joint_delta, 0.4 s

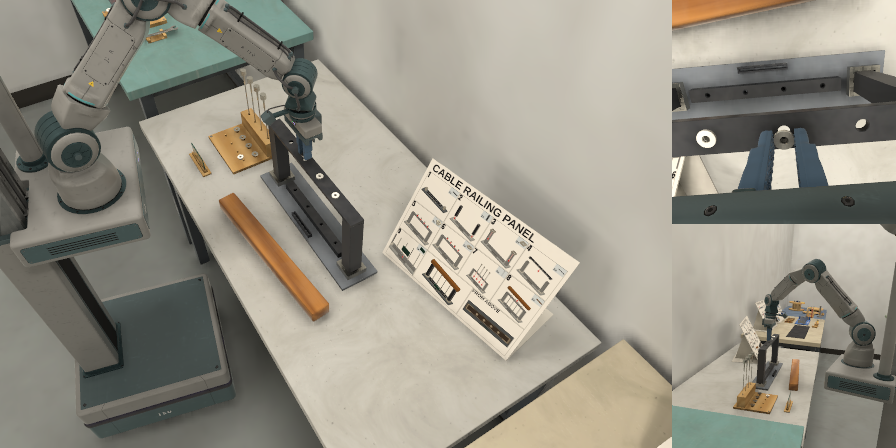R joints -18 39 -36 97 28 53 -42, 593 -66 245, 1 0 -100, -23 97 0, 18. Torso joints 603. Base. Camera 350 -1079 1220, 19 60 -77, 95 -31 0

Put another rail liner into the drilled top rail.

R505504507508506485494494 B500500500
